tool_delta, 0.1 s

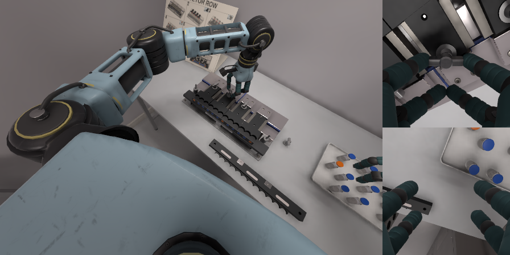R 484 355 28, 0 100 0, 94 0 -34, 56, tips 19 -36 131, 19 36 131, -19 36 131, -19 -36 131. L 189 428 390, 2 100 0, -23 1 97, 30, tips 19 23 131, 19 -24 131, -19 -7 127, -19 8 127. Base. Camera 550, 0 90 44, 100 0 0

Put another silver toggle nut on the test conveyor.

R500500500500500500501t500500500i500501500m500500500r500499500 L500499506500500500485t500490497i500517495m500500501r500501500 B500500500
